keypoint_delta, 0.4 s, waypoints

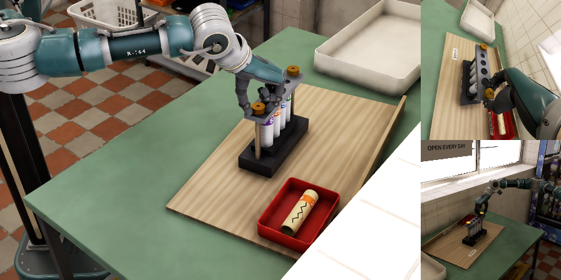R 63 572 836, -2 100 -1, 89 2 46, 25, tips 15 27 124, 24 67 125, 6 67 125, -10 40 65, -21 39 60. Base. Camera 748, -3 61 79, 100 5 0

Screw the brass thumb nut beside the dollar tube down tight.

R499499501525500501481498500t500512497i499495499m500494498r500500498l500500498 B500500500
